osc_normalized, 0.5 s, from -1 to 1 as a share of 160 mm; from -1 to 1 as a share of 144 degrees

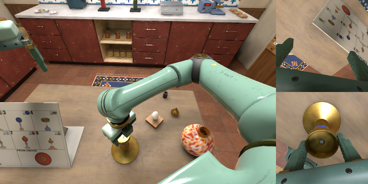R 334 -70 148, 0 0 -100, 40 -91 0, 59. L 522 143 400, 0 -1 -100, 0 100 -1, 110. Base. Camera 129 -35 618, 61 -30 -73, -44 -90 0

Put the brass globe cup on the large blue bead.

[-0.001, -0.002, -0.069, 0.000, 0.000, 0.000, 0.05, 0.000, 0.000, 0.000, 0.000, 0.000, 0.000, -1.00, 0.000, 0.000, 0.000]
